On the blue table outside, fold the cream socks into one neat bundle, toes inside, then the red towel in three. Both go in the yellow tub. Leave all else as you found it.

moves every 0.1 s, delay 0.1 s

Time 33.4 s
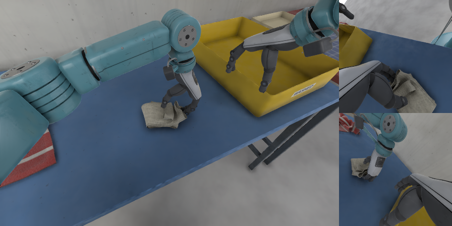C550 R550564333500600500442500581086t515496625i521597626m504597625e621529270 L504591330450587497414450496051t515487625i521420625m504420625e446547301 E500550

hold
hold
hold
L502496500
L508486501500500499500
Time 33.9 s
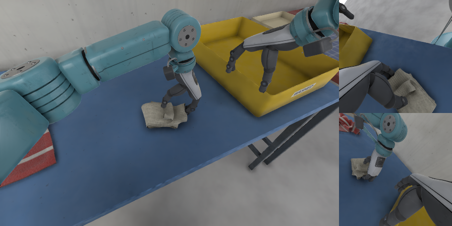C550 R550564333500600500442500581086t515496625i521597626m504597625e621529270 L504591330450587497414450496051t515487625i521420625m504420625e446547301 E500550

L510477501500500497500e506485500
L506477500501498491500
L499482500502496485500
L494484500502495482500
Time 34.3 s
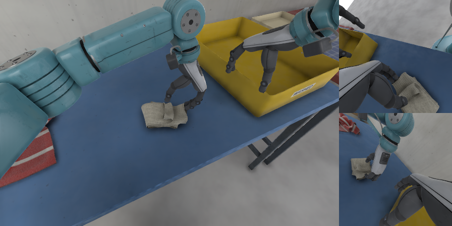C550 R550565333500600500442500581086t515496625i521597626m504597625e621529270 L507583331458591497409458494051t515487625i521420625m504420625e442544301 E500550

L492483500502495482500
L492483499502495482500
L490484499502495483500
R499500500 L488486500502495483500
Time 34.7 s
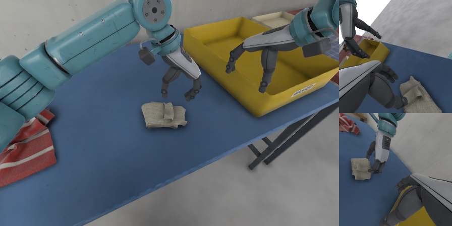C550 R550565333500600500442500581086t515496625i521597626m504597625e621529270 L505576330484599499402484486051t515487625i521420625m504420625e428549300 E500550

R492501500501499501500 L485486500502494485500
R473503501502495502500e489497513 L478484499501491492500
R456505503503492503500 L471484498500488498500
R449505503504491503500 L466485498500487500500
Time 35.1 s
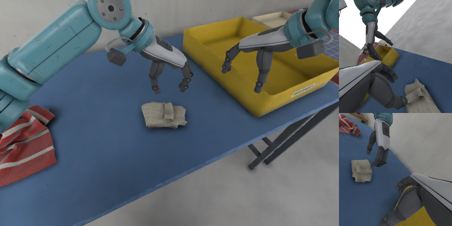C550 R545565333498600501439498579086t515496625i521597626m504597625e619529272 L499570330500600501403500477051t515487625i521420625m504420625e418551297 E500550

R449507502504491503500 L462487499500486500500e468492488
R450511502504491504500 L460488499500486500500e467492485
R454515502504491504500 L458490498500486500500e467494483
R464520501503492503500 L454493498499484500500
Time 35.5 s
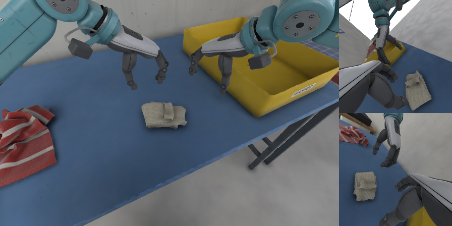C550 R521569335492599507428490569086t515497625i521597626m504597625e606531285 L482564329501600501411501455051t515487625i521420625m504420625e401548289 E500550

R473524500502493503500 L451496498499483500500
R479527499502493503500 L450498498500483500500
R483528499502493502500 L453500497500485501500
R487524500502495502500e493511504 L462501498499488501500
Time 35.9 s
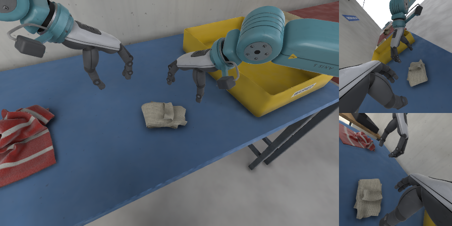C550 R509579334488599509422485560086t515497625i521597626m504597625e601538289 L461562328501600501424501435051t515487625i521420625m504420625e386547278 E500550

R491517500501496501500 L474500499499492500500
L487500500500496500500
R499502500
R500500500
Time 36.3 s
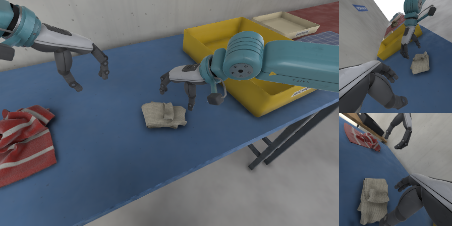C550 R506585335486599510419483556086t515497625i521597626m504597625e600540290 L451562328501600501431501427051t515487625i521420625m504420625e382547273 E500550

hold
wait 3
R501500499
hold
R500500500
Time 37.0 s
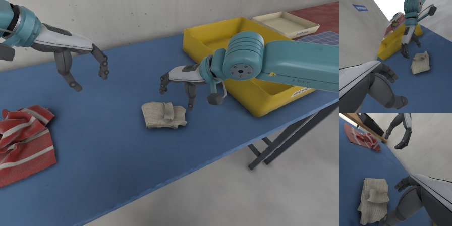C550 R506585334486599509419483556086t515497625i521597626m504597625e600540290 L451562328500600501431501427051t515487625i521420625m504420625e382547273 E500550

hold
Rt500499500m500499500
R500505496t500503500i500496500m500495500
R500512491
R500516491i500496500m500495500
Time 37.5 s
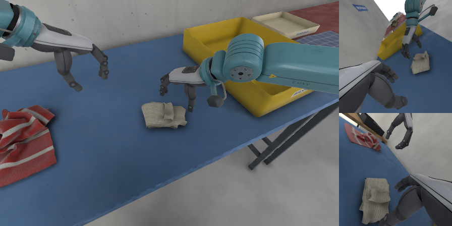C550 R506588333486599509419483556080t515499625i521594626m504593625e600541290 L451562328500600501431501427051t515487625i521420625m504420625e382547273 E500550

R500517496t500502500i500496500m500495500
R500517499t500502500i500496500m500495500
R500517500t500502500i500496500m500495500
R500515500t500502500i500496500m500495500
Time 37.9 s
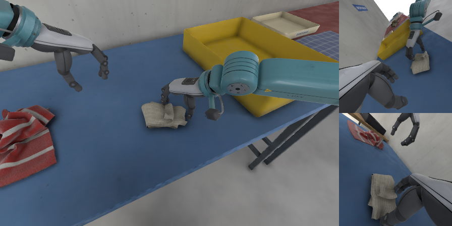C550 R506594331486599509419483556074t515501625i521590626m504588625e601544289 L451562328500600501431501427051t515487625i521420625m504420625e382547273 E500550

R500512500t500502500i500496500m500495500
R499508501i500496500m500495500
R498503501t500502500i500496500m500495500
R498503502t500503500i500496500m500495500 L500500500
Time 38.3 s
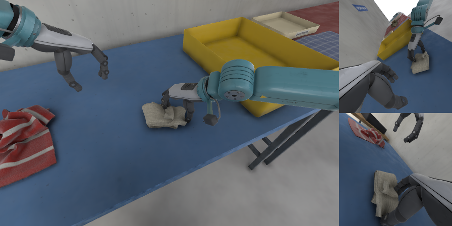C550 R506598332486599509419483556068t515501625i521586626m504582626e600547290 L451562328500600501431501427051t515487625i521420625m504420625e382547274 E500550

R497503502i500496500m500495500
R497503502501500501500i500496500m500495500
R497503502t500504500i500495500m500495500
R497503503i500495500m500495500
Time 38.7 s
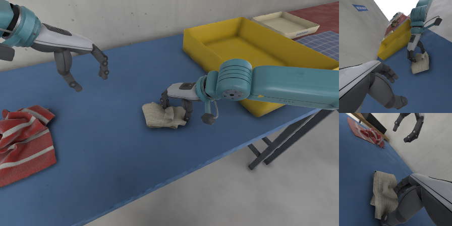C550 R504598332486599510419483556063t515501624i521581625m504576626e599547290 L451562328500600501431501427051t515487625i521420625m504420625e382547274 E500550

R497503503500500500500t500505500i500495500m500495500
R497503502t500505500i500495500m500494500
R497503502t500505500i500495500m500495500
R497503502t501506500i500495500m500494500
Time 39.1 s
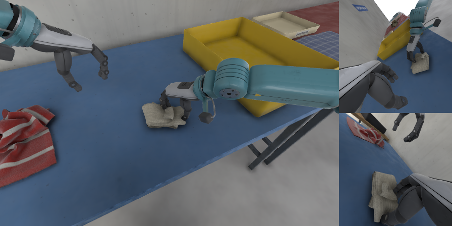C550 R503598333486599510419483556053t515505624i521576625m504570626e598547291 L451562328500600501431501427051t515487625i521420625m504420625e382547274 E500550

R497503502t501506500i500495500m500494500
R497503502t500507500i500495500m500494500
R498502502t500507500i500495500m500494500
R498502502t500507500i500495500m500494499
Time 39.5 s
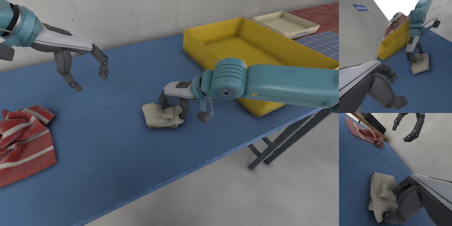C550 R502598334486598510419483556041t515511624i521570625m504563626e597547292 L451562328500600501431501427051t515487625i521420625m504420625e382547273 E500550

R497502502t500507500i500495500m500494499
R497502502t500506500i500495500m500494500
R498502502t500506500i501495500m500495500
R498503502t500506500i501495500m500495500
